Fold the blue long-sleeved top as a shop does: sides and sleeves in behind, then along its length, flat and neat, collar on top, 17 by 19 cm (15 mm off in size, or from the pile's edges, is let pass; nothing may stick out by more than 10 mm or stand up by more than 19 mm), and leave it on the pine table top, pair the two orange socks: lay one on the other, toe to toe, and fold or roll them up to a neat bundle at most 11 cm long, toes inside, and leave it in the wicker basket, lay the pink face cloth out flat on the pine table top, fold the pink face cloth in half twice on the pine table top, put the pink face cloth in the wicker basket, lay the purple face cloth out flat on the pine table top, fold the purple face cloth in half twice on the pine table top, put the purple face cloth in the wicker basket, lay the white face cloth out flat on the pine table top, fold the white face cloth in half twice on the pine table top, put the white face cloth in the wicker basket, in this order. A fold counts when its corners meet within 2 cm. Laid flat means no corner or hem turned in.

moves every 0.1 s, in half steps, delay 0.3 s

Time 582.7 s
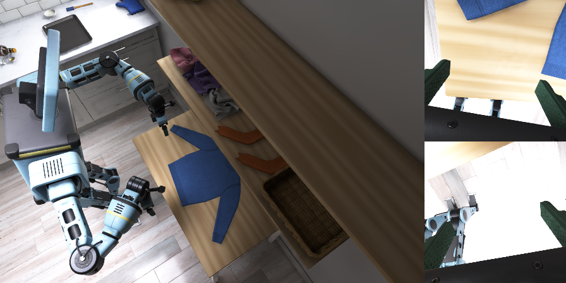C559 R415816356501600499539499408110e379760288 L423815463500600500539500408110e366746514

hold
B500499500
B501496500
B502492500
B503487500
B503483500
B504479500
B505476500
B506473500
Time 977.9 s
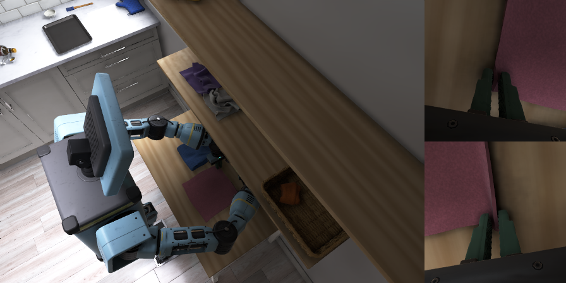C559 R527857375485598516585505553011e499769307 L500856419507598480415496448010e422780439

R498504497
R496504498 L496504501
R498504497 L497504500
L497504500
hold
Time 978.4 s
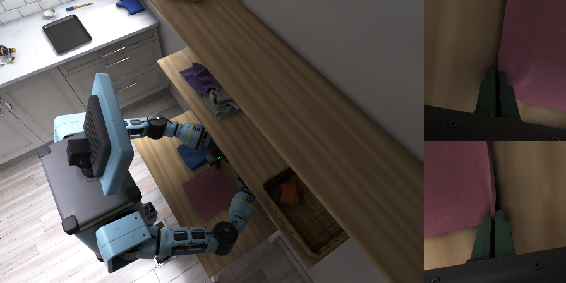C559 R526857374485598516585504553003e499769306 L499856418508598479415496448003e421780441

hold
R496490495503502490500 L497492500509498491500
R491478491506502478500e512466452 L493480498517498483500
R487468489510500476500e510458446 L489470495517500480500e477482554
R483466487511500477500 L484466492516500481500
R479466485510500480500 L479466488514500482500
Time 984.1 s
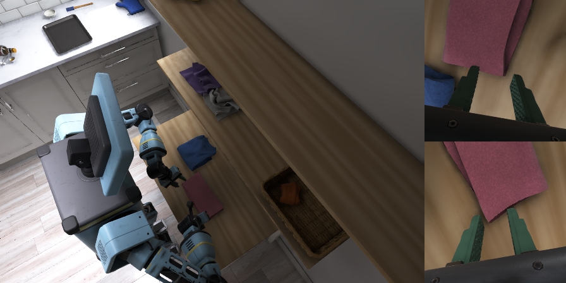C559 R480847346530588536585458533032e489767260 L449846393545589505424541449041e399787463

R506480505502530513500 L491472529489496508504
R508482504502532513500 L491478529490494507500
R507486502501532512503 L491480529493494508505
R505488504501534512500 L491480529493496508500
R506486505499534513500e511498519 L492482526493496508504
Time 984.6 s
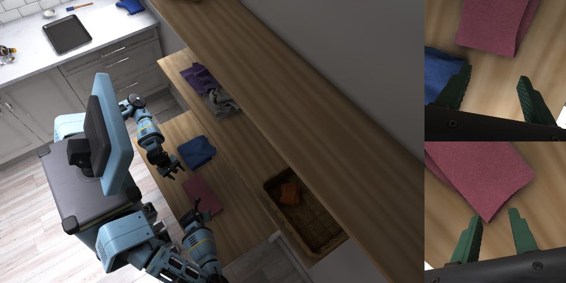C559 R482841347528591531595469505035e490766261 L446837401538592496424529442059e391780473

R506486505498534511500e513496521 L492484526495494506500
R506486505498534511500 L491484529495494506504
R506488505499534513500 L491482529495496506500
R506490505499534513500 L490486527493496508505
R506488508498536511500 L493486528493494508500
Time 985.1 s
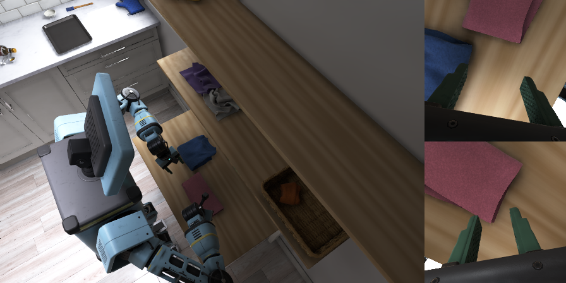C559 R483837348526594522594481471038e492766265 L443831409532594491426519436072e385775479

R506488508498536511500 L493488528495494506504
R506490508501534512500 L491490529495496506500
R506490508501534512500 L491490529493496508504e476478515
R506492508498534511500 L491492529493494508500
R507492510498534511503 L491494529495494506505
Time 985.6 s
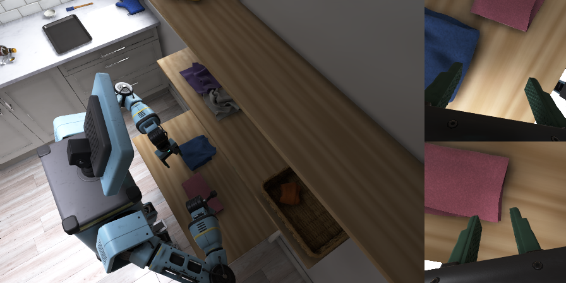C559 R485834350521597514580491441038e494766269 L441827417526596487428510432081e377770483

R507492510499534513500e506496515 L493494528495496506500
R504494509501532512500e505494514 L492498526495496506500
R502496506500520507500 L495500516
R501498502
hold
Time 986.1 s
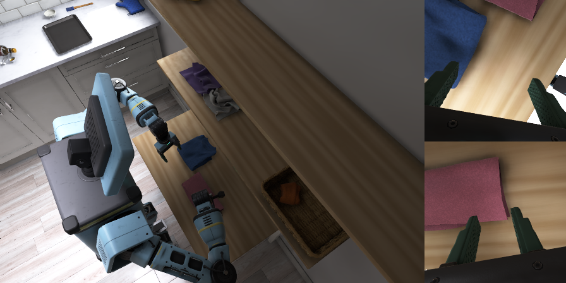C559 R487831352513599508557499418041e495767273 L438825425521596482431502428090e371765487

hold
hold
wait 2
R506532498502500506500
R510564497505500514500
R512570496505498516500
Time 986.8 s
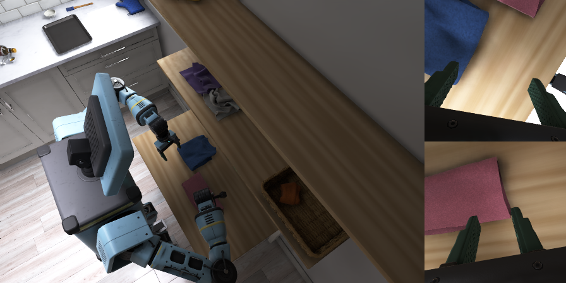C559 R487831353511599507553500415041e496766274 L438825426520596482431501427090e369764487

R509560499503498515500
R503550500504500512500
R501544502503500508500
R501538502
R501534502
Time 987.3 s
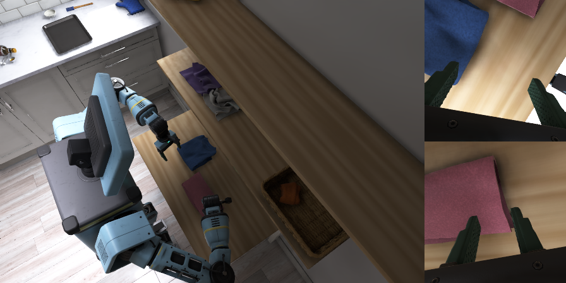C559 R489846352499599510553509416041e494771272 L438825426520596482431501427090e369764487

R501528502
R500522500
R500512500
hold
hold
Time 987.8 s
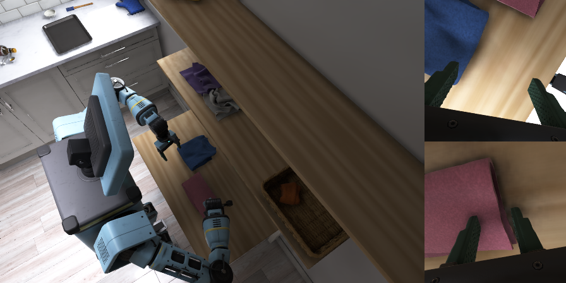C559 R490856353497599511553511416041e492776274 L438825426520596482431501427090e369764487

R498500501501500502495
R498500504504500502489
hold
R498500504503500500494
R496500505504500502500
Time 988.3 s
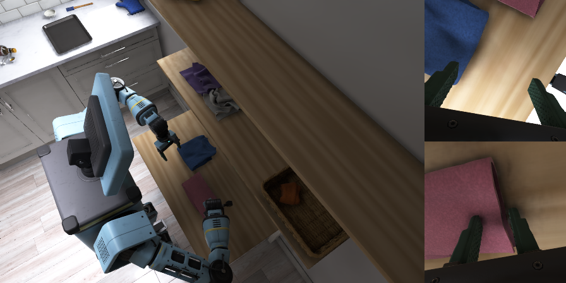C559 R489857353496599512553512416030e492776274 L438825426520596482431501427090e369764487

R496502505502500503494
R498502504502500503500
R498500504504500502494
R498500504
R496502505503500500495
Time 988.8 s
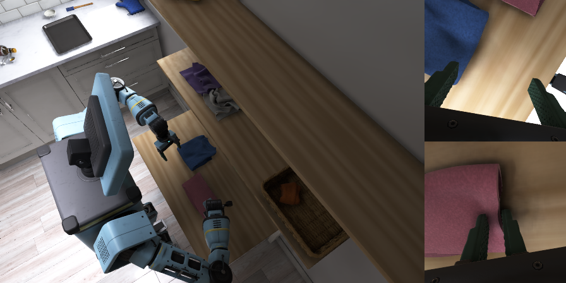C559 R489857354494599515552516416018e492777273 L438825426520596482431501427090e369764487

R498502507504500502500
R498502504
R498502504502500503495
R496502505504500502500e503496500
hold
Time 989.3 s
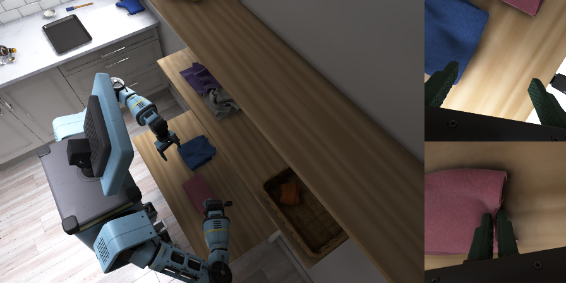C559 R488857355493598518552519417007e492777273 L438825426520596482431501427090e369764487

hold
hold
R496482505499500496500 L492498513497500500500
R493462510497500492500 L484496526496500498500
R490456517494500492500 L483496527496500495500
